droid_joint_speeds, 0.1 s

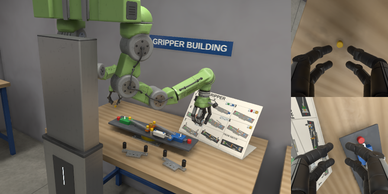R joints 30 -17 68 61 122 146 -68, 428 -398 1010, 0 1 -100, -94 34 0, 23, tips 19 -19 147, 18 19 147, -18 19 147, -18 -19 146. L joints 17 29 28 29 148 103 -109, 602 358 899, 0 0 -100, 50 -87 0, 29, tips 18 22 146, 18 -22 147, -18 -22 147, -18 22 147. Torso joints 836. Base. Camera -730 -773 1534, 80 51 -32, 55 -83 4

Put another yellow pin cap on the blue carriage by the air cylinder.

[0.00, 0.00, 0.00, 0.00, 0.00, 0.00, 0.00, 0.82, 0.000, 0.000, 0.000, 0.000, 0.000, 0.000, 0.000, 0.000, 0.000, 0.000, 0.000, 0.000, 0.00, 0.13, -0.23, -0.06, 0.10, -0.21, 0.10, 0.77, 0.000, 0.000, 0.000, 0.000, 0.000, 0.000, 0.000, 0.000, 0.000, 0.000, 0.000, 0.000, -0.001, 0.000, 0.000, 0.00]
